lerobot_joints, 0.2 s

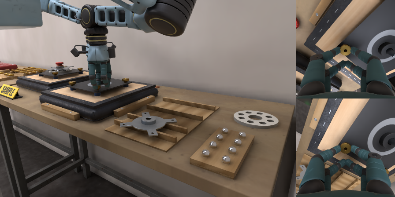R joints 52 46 -82 134 57 -94 50, 289 -113 87, 0 0 -100, 82 58 0, 18, tips 19 -17 130, 19 18 131, -19 5 127, -19 -5 127. L joints 87 27 -109 104 -98 72 -56, 410 59 86, 0 0 -100, -70 -71 0, 18, tips 19 17 130, 19 -17 131, -19 -5 127, -19 5 127. Torso joints 741. Base. Camera -182 -669 255, 76 58 -30, 60 -80 -3
{"right_j1.pos": 51.9, "right_j2.pos": 45.8, "right_j3.pos": -81.8, "right_j4.pos": 134.5, "right_j5.pos": 57.2, "right_j6.pos": -94.2, "right_j7.pos": 50.5, "right_grip.pos": 16, "right_thumb_x.pos": 19.0, "right_thumb_y.pos": -16.7, "right_thumb_z.pos": 130.1, "right_index_x.pos": 18.6, "right_index_y.pos": 17.8, "right_index_z.pos": 130.8, "right_middle_x.pos": -18.6, "right_middle_y.pos": 5.4, "right_middle_z.pos": 126.7, "right_ring_x.pos": -18.6, "right_ring_y.pos": -5.2, "right_ring_z.pos": 126.9, "left_j1.pos": 87.1, "left_j2.pos": 26.7, "left_j3.pos": -108.5, "left_j4.pos": 104.1, "left_j5.pos": -97.7, "left_j6.pos": 71.7, "left_j7.pos": -55.7, "left_grip.pos": 16, "left_thumb_x.pos": 19.2, "left_thumb_y.pos": 16.6, "left_thumb_z.pos": 130.0, "left_index_x.pos": 18.6, "left_index_y.pos": -17.2, "left_index_z.pos": 130.6, "left_middle_x.pos": -18.6, "left_middle_y.pos": -5.2, "left_middle_z.pos": 126.7, "left_ring_x.pos": -18.6, "left_ring_y.pos": 5.5, "left_ring_z.pos": 126.7, "t1.pos": 741.3, "forward.pos": 0.0, "left.pos": 0.0, "turn_left.pos": 0.0}

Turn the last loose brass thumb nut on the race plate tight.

{"right_j1.pos": 47.0, "right_j2.pos": 46.3, "right_j3.pos": -78.2, "right_j4.pos": 136.5, "right_j5.pos": 55.2, "right_j6.pos": -96.6, "right_j7.pos": 81.6, "right_grip.pos": 3, "right_thumb_x.pos": 19.1, "right_thumb_y.pos": 2.6, "right_thumb_z.pos": 121.9, "right_index_x.pos": 18.6, "right_index_y.pos": -11.2, "right_index_z.pos": 116.6, "right_middle_x.pos": -18.6, "right_middle_y.pos": -10.2, "right_middle_z.pos": 118.0, "right_ring_x.pos": -18.6, "right_ring_y.pos": 10.5, "right_ring_z.pos": 118.2, "left_j1.pos": 88.0, "left_j2.pos": 26.8, "left_j3.pos": -109.2, "left_j4.pos": 102.3, "left_j5.pos": -96.4, "left_j6.pos": 70.8, "left_j7.pos": -91.6, "left_grip.pos": 2, "left_thumb_x.pos": 19.0, "left_thumb_y.pos": -2.3, "left_thumb_z.pos": 122.1, "left_index_x.pos": 18.6, "left_index_y.pos": 12.5, "left_index_z.pos": 115.6, "left_middle_x.pos": -18.6, "left_middle_y.pos": 10.5, "left_middle_z.pos": 117.9, "left_ring_x.pos": -18.6, "left_ring_y.pos": -10.2, "left_ring_z.pos": 117.9, "t1.pos": 741.0, "forward.pos": -0.1, "left.pos": 0.1, "turn_left.pos": 0.0}
